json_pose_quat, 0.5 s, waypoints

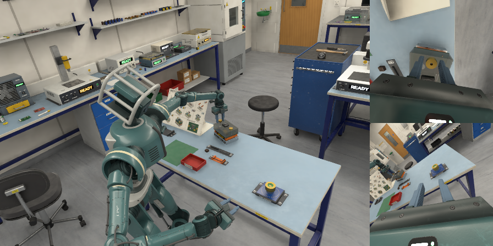R 495 -197 1013, 48 82 -31, 76 -56 -32, 36. L 353 715 899, 0 0 -100, 80 60 0, 38. Base. Camera 562 -984 1883, -24 84 -50, 97 21 -12
{"right": {"position": [0.495, -0.197, 1.013], "rotation": [0.377, -0.761, -0.277, -0.449], "gripper": 0.036}, "left": {"position": [0.353, 0.715, 0.899], "rotation": [0.002, -0.450, -0.893, 0.000], "gripper": 0.038}, "base": [0.000, 0.000, 0.000]}

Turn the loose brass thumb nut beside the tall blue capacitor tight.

{"right": {"rotation": [0.377, -0.761, -0.278, -0.449]}, "left": {"position": [0.354, 0.715, 0.899], "rotation": [0.005, 0.098, -0.995, 0.000]}}
